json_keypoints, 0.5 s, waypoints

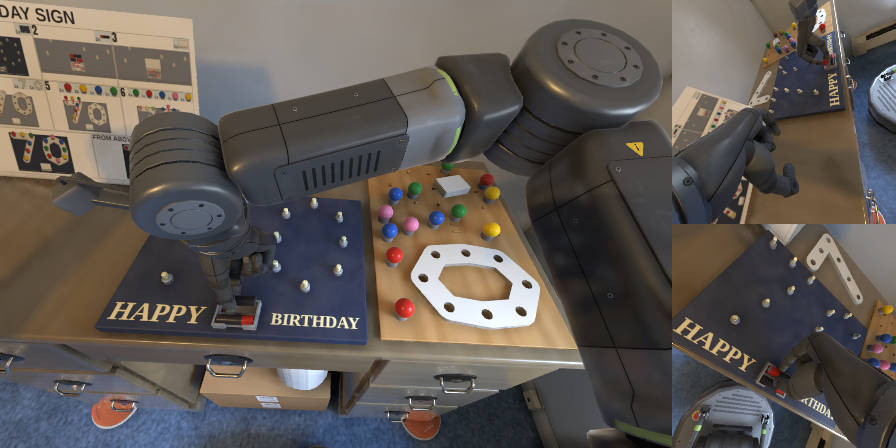R 422 45 52, -39 11 -91, 88 -25 -41, 1, tips 15 36 125, 16 59 125, 7 45 63, -10 43 56, -22 42 51. L 546 338 154, 0 0 -100, -25 97 0, 31, tips 16 -15 107, 16 -79 107, 6 -44 74, -10 -40 66, -22 -39 59. Base. Head -15 33. Camera 224 -21 411, 62 -22 -75, -25 -97 8
{"right": {"points": [469.0, 31.3, 161.5, 412.6, 47.5, 56.3, 431.1, 42.2, 47.7], "thumb": [15.0, 35.9, 124.6], "index": [15.8, 58.9, 124.8], "middle": [6.7, 45.1, 62.7], "ring": [-10.1, 43.4, 55.6], "little": [-21.9, 41.8, 50.8]}, "left": {"points": [546.0, 337.8, 274.1, 539.6, 362.4, 154.1, 552.0, 313.1, 154.1], "thumb": [15.9, -15.3, 107.1], "index": [15.8, -78.6, 107.4], "middle": [6.0, -43.7, 74.5], "ring": [-9.9, -40.3, 65.8], "little": [-21.7, -39.1, 59.4]}, "base": [0.0, 0.0, 0.000], "head": [-0.264, 0.570]}

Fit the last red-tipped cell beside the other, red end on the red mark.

{"right": {"points": [467.4, 29.8, 149.6, 412.0, 48.0, 44.3, 429.6, 43.3, 36.1], "thumb": [17.3, 52.3, 119.2], "index": [18.4, 44.6, 119.8], "middle": [6.6, 44.8, 63.1], "ring": [-10.2, 43.7, 55.3], "little": [-21.2, 41.0, 51.6]}, "left": {"points": [546.1, 337.7, 273.9, 539.6, 362.4, 153.9, 552.1, 313.0, 153.9], "thumb": [15.7, -15.7, 106.7], "index": [16.2, -78.7, 107.2], "middle": [6.0, -43.7, 74.6], "ring": [-10.0, -40.3, 66.3], "little": [-21.4, -38.7, 59.5]}, "base": [0.0, 0.2, 0.000], "head": [-0.263, 0.568]}
